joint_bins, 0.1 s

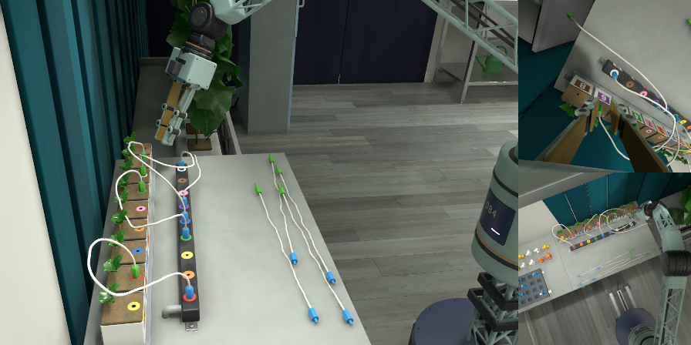R joints 23 54 73 35 43 -76, 1040 -286 967, 39 26 -88, -49 87 4, 28. Torso joints 133. Base. Camera 1007 1041 1583, -16 -86 -49, -99 16 4

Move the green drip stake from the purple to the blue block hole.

128 130 126 130 129 125 40 128 128 128 128
